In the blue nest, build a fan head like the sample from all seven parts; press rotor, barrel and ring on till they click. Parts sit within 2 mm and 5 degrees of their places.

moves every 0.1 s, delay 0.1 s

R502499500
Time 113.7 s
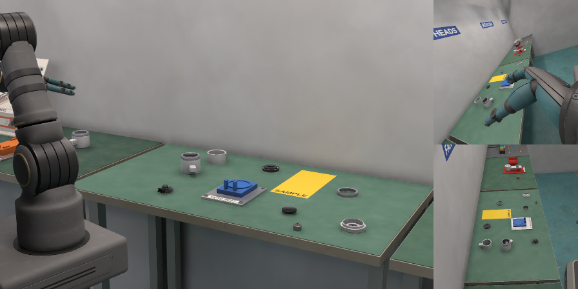C515 R401571654549534580584505446080t513490603i518589604m503590605e401531572

B504501503
B515503510
R502500501 B529505519
B542508527
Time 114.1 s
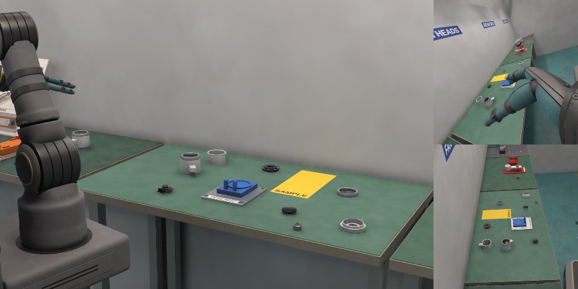C515 R401571659547534582586505449080t513490603i518589604m503590605e403531577

B551510534
B557512538
B559512539
B556512537
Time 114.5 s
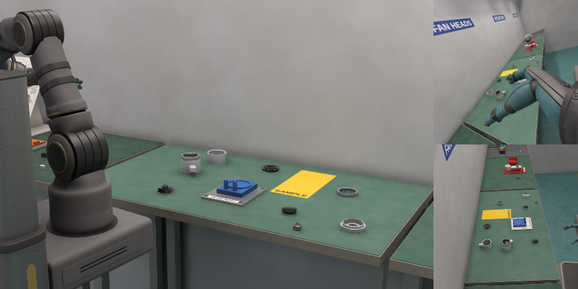C515 R401571678538534586591505459080t513490603i518589604m503590605e412531597

B550510534
B541508527
B528506519
B514503509
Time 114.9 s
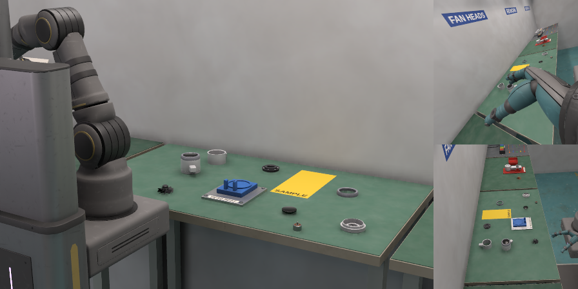C515 R399571694530534589594505466080t513490603i518589604m503590605e416531612

hold
hold
hold
hold
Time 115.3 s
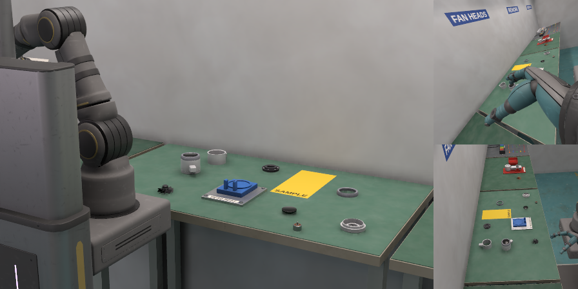C515 R399571693530534589594505467080t513490603i518589604m503590605e417531613

hold
Rm500498500
Ri498500500m500483498
Ri496500500m500460486
Ri496500500m501453466
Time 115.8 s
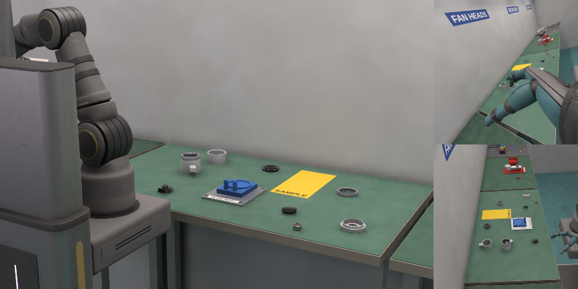C515 R399571694530534589594505467080t513490603i517589604m503578604e417531613

Ri497500500m502468462
Rm501487473
Rm501497488
hold
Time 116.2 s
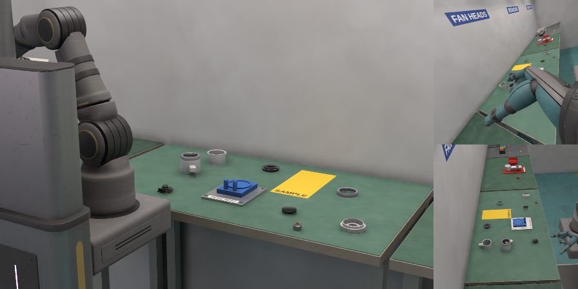C515 R399571694530534589594505467061t513490603i513589604m505537565e417531613

Rt500501500i500499500
R509502499499501501500t500505501i500496501
R518505498497501502500t500505501i500494501
R534510496494502503500t500506502i500494502
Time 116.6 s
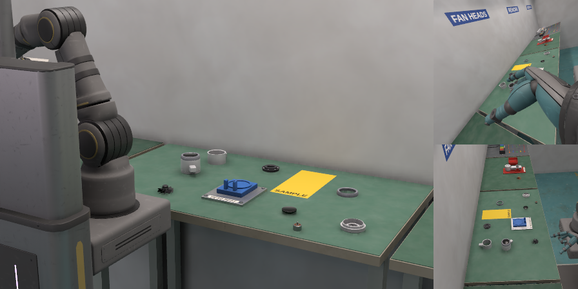C515 R400572693530535589594505466056t513493604i513586605m505536563e418530613

R547514493492503504500t500517502i500483502m500500498
R556516492491503504500t500503500i500498500m500500499
R560516491492503504500t500515501i500485501m500500499
R561516492492503504500t500494499i500507499
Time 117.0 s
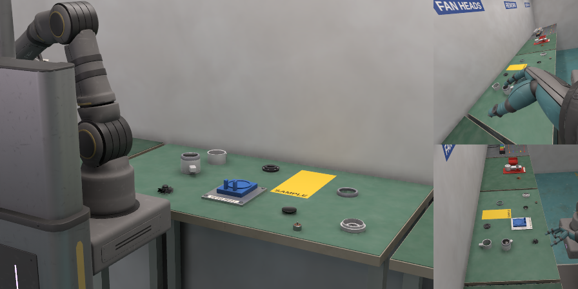C515 R417577691531544584593506463041t513503606i513576606m505536562e429526607

R562515492493503504500m500500501
R562514494493503503500i500510498
R563514495493503503500
R563513496494503503500t500498499
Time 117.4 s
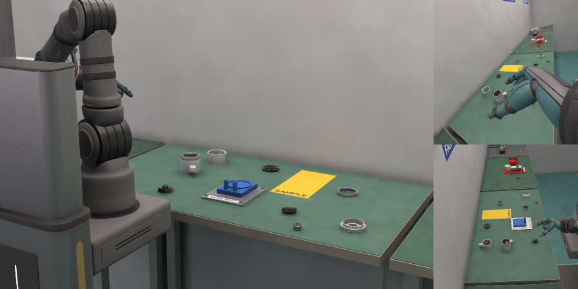C515 R440583688532553579591507459047t513498605i513581606m505536562e439525600

R563512495494503503500
R562511495495502502500
R562510494495502502500
R563510493496502502500e514502487
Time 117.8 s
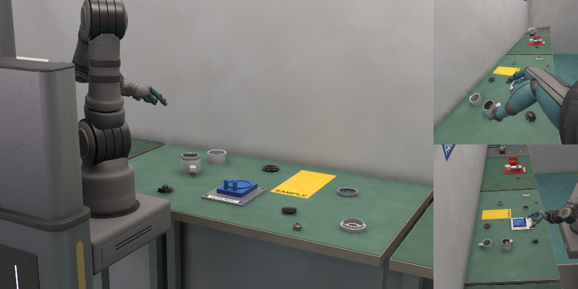C515 R463588685532559574589507456049t513497604i513582605m505536562e445525594

R563509491496502502500e513502488
R562509489496502502500
R561508487496502502500
R561508484496501502500
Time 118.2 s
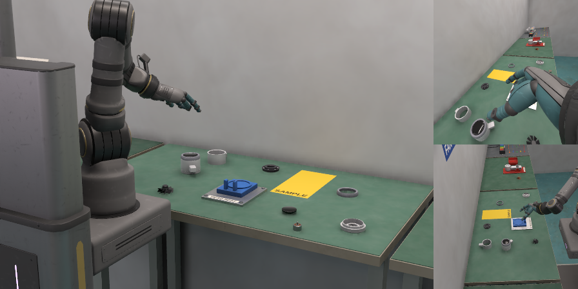C515 R486592681532564570588507453049t513497604i513582605m505536562e449526590

R560508481496501501500
R559508478496502501500
R558508476497502501500
R557509473497502502500e501500501
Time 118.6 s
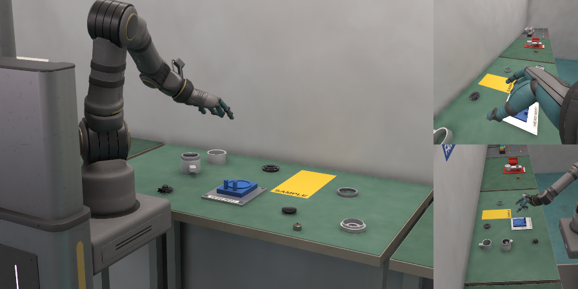C515 R508595674531569566587507452049t513497604i513582605m505536562e449526589

R556509470496502502500e501500505
R554509468496502502500
R553510467495502502500
R552512466495502502500
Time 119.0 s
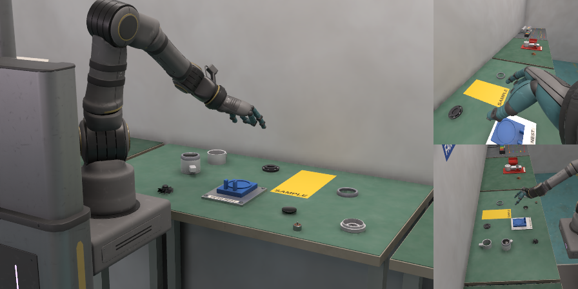C515 R528599662531572562586507449049t513497604i513582605m505536562e448526593

R551511465495502502500
R547510467496502501500
R542508470496502501500
R539510471496502501500
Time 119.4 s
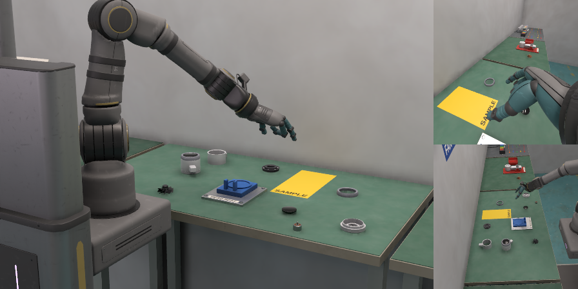C515 R546603649530577557585506447049t513497604i513582605m505536562e448527610

R539511471495502502500
R539512469495502502500
R541513467494502503500
R544515464494502503500
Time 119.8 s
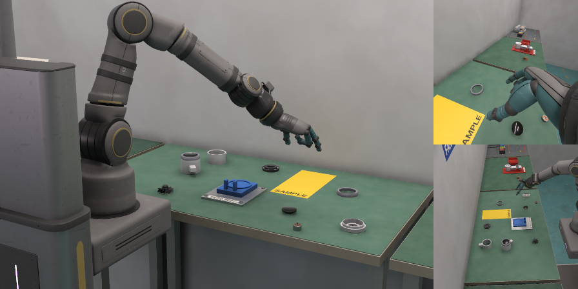C515 R560608638529581551583505445049t513497604i513582605m505536562e460530611

R546518462493503504500e544516486
R546521461492503504500e544519483
R544522460492504504500e542523484
R542525459491504504500e540526488
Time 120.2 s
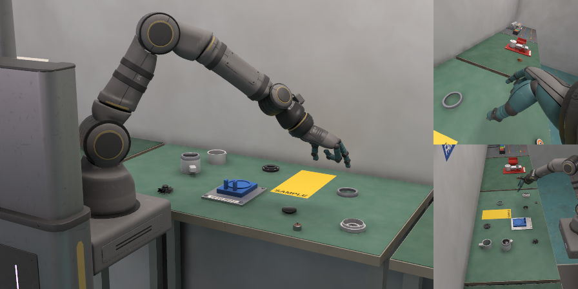C515 R576615624526587542581504442049t513497604i513582605m505536562e476536605

R533528460490504504500e534526493
R521532462489504504500
R503531468490504504500
R486526478
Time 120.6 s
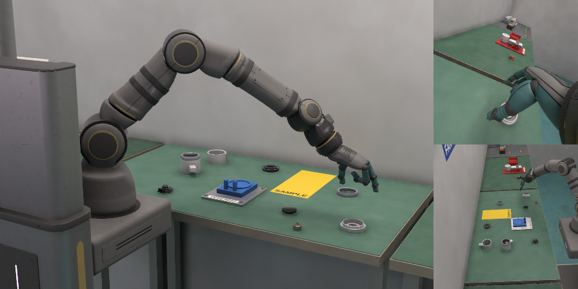C515 R587626609522593530578501437049t513497604i513582605m505536562e486545603

R479520487497501501500
R482515494
R490511498
hold
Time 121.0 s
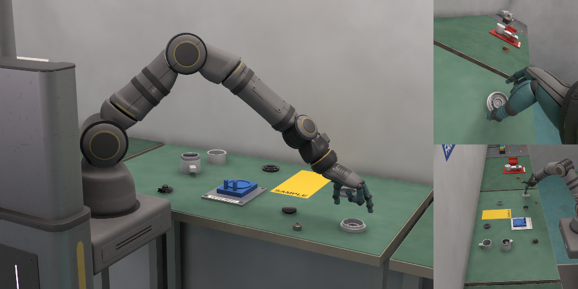C515 R580634604521594526577500436049t513497604i513582605m505536562e485544606

hold
hold
R503505498t500502500i500499500
R505510496t500506501i500495501m500500499
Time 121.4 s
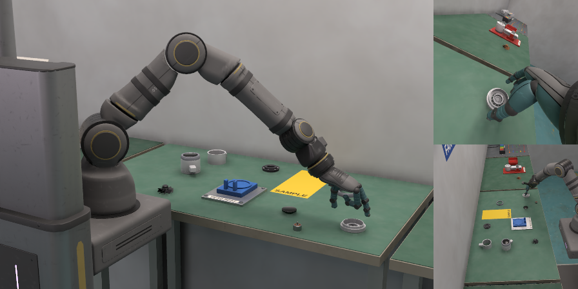C515 R580635604521594526577500436049t513497604i513581605m505536562e485545607

R505514495t500501500i500498500m499500500
R503514496
R501513498
R501512500
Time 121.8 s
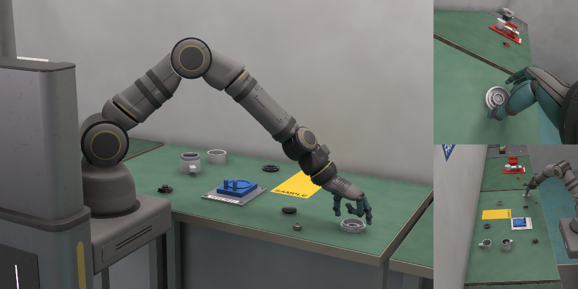C515 R581640602521594526577500436046t513499604i513579605m505536562e488548608

R500510500m501500500
R500508501
R500505500
hold
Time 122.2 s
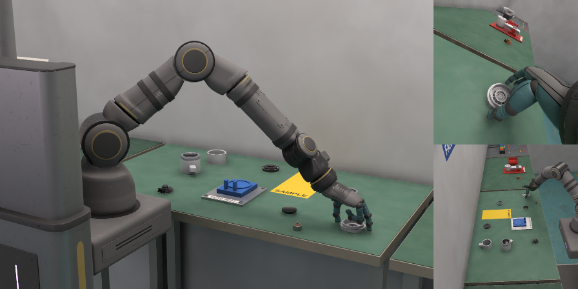C515 R581643602521594526577500436046t513499604i513579605m505536562e490550609

hold
Rt500503500i500497500
Rt500506500i500495500
Ri500495500
Rt500505500i500495500
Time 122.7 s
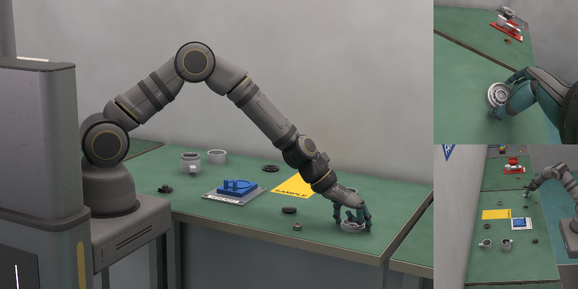C515 R581644602521594526577500436040t513503604i513575605m505536562e490550609

Rt500505500i500495500
Ri500495500
Rt500502500i500497500
Rt500506500i500493500m500500498
Rm500500497
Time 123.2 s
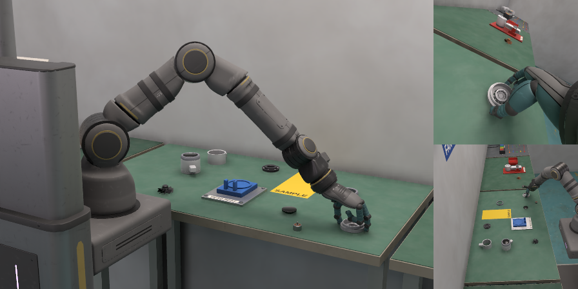C515 R581644602521594526577500436036t513505604i513572605m505536562e490550609

Rt500508500i500492500
Rm500500497
hold
Rm500500497
hold
R499498501
R497492503m500500498
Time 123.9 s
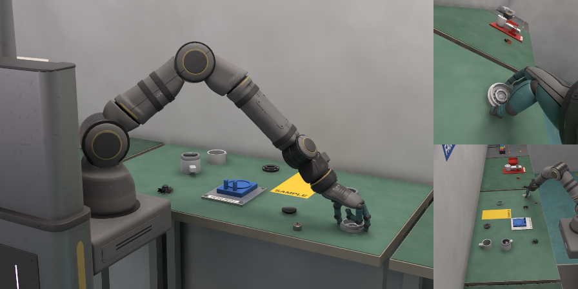C515 R581644602521594526577500436036t513506604i512572605m506536556e490550609

R493485507
R481480518
R469478530
R460480539
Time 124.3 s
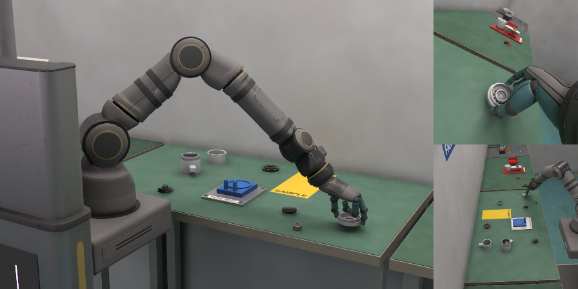C515 R577638606521594526577500436036t512506604i512572605m506537555e483544613

R456484542e459481531
R455487543
R454489544
R454490543
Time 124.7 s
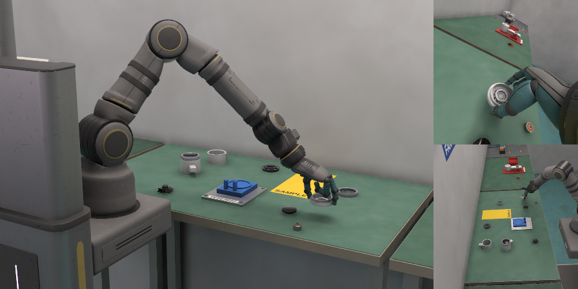C515 R561632622522594526577500436036t512506604i512572605m506536555e468537623

R454492543
R454493544
R454494544
R454495544500501501500e473493499
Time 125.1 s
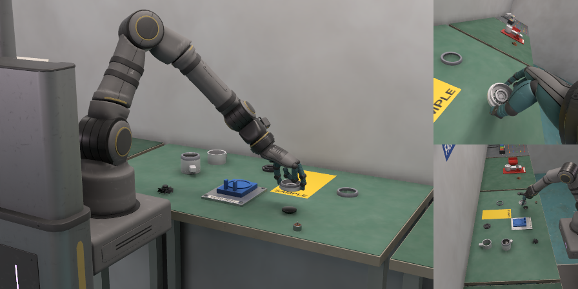C515 R544629638522594526577500436036t512506604i512572605m506536555e455533625

R454497543
R454500543
R455502542
R461506537
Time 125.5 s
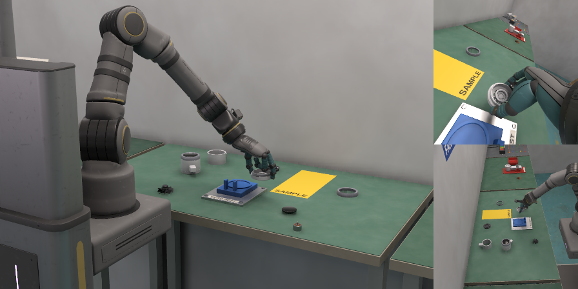C515 R527628655522594526576500436036t512506604i512571605m506536555e447532626

R469510530
R482514518
R492514508
R498510502
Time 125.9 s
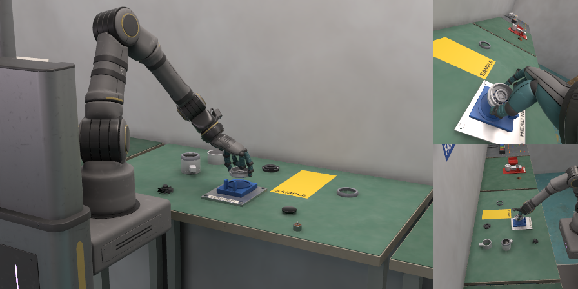C515 R517632665521594526576500436036t512506604i512571605m506536555e444534630

R500505500
hold
hold
hold
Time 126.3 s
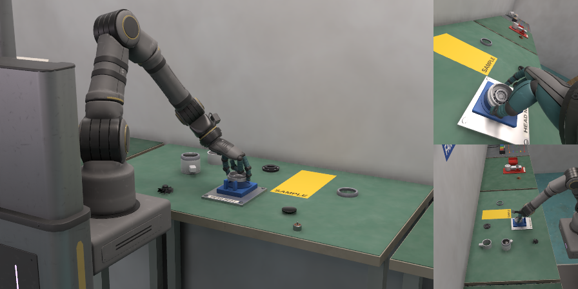C515 R517634665521594526577500436036t512506604i512571605m506536555e444534631

hold
hold
R501499500
hold
hold
R501500500
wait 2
R501500501
R501502502500500499500
R501503502
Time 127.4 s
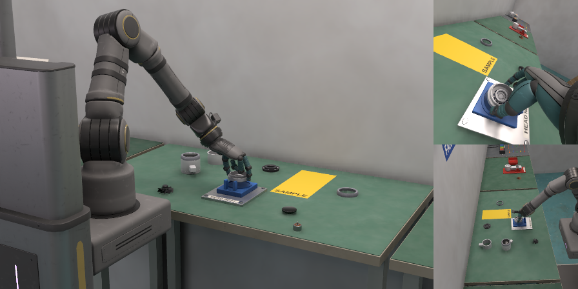C515 R517634665521594526577500436036t512506604i512571605m506536555e445535631

R501505501
R501505500
R501506500
R501506500
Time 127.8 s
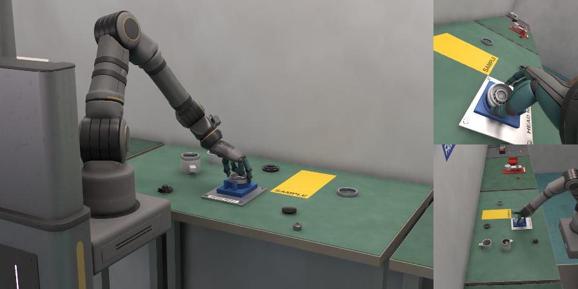C515 R517636665522594526577500436036t512506604i512571605m506536555e444536633

R501506500e496504507
R500505500e496504506
hold
hold
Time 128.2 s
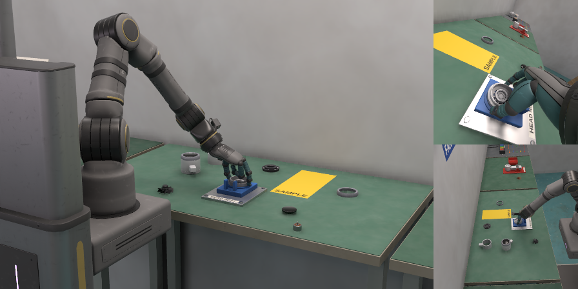C515 R517638666522594526577500436036t513506604i512572605m506536555e444537635

hold
R501500499501500499500t500504500i500496500
R500500499502500498500t499500500i499500500
Rt500499500i500501500
Rt500498500i500502500
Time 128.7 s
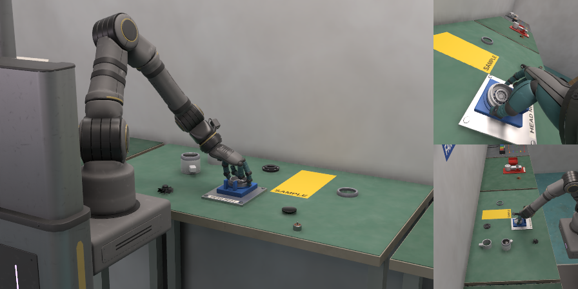C515 R517638665524593527577499436037t513505604i512573605m506536555e443537635

Rt500498500i500502500
Rt500497500i500503500
Rt500495500i500506500m500500503
Rt500495500m500500505
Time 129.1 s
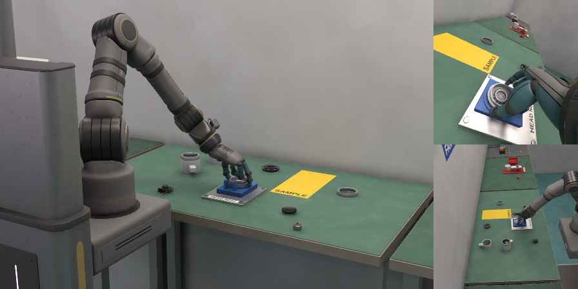C515 R517638665524593527577499436042t513502604i512577605m506536555e443537635

R501497500t500498500i500502500m500500505
R501489500501500500500m500500504
R504482495t500506500i500495500m500500503
R510478484500500501500t500511500i500490500
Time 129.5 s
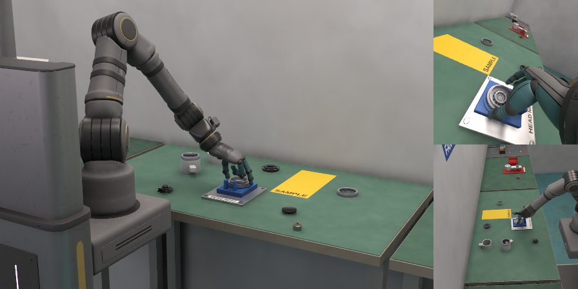C515 R517634665524593528577500436044t513500604i512578605m506536561e443535632

R517480470t500512500i500488500
R523484458499500501500t500503500i500498500
R526489450499500501500i500499500
R528493447t500502500i500497500
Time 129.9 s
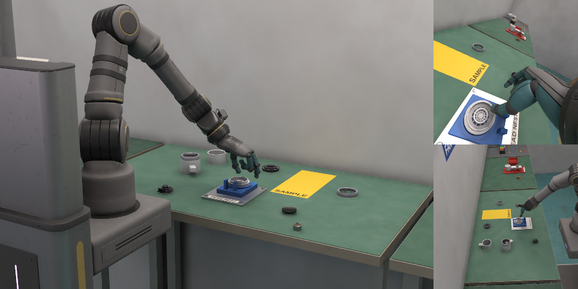C515 R524628651522594527577500436032t512508604i512570605m506536562e446530622

R528496446498500501500
R528499446t500504500
R529501445t501504500i501496500e510500497
R529502446499500500500t500501500i501500500e512503503
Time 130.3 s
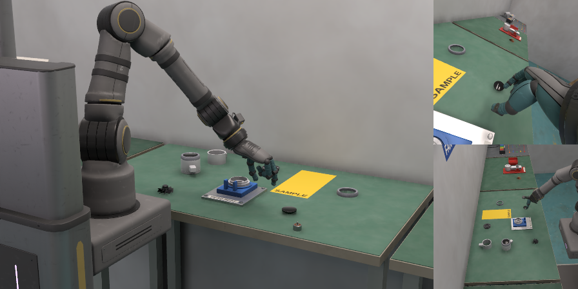C515 R535627631521594526577500436026t513512604i512565605m506536562e450529617

R528504446499500501500t500501500e516506507
R528507447e522509511
R526510450499500500500
R523514457498500500500
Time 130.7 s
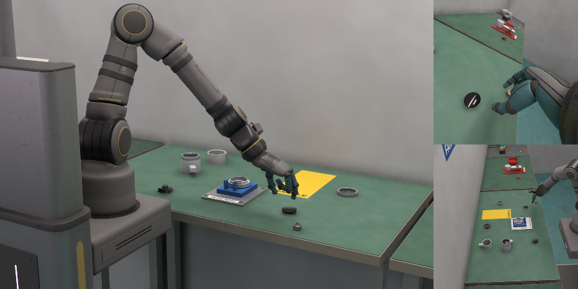C515 R544630611520595525577500436025t513513604i513566605m506536562e457532621

R517516469
R510516483
R504513494
R501507500500500500500
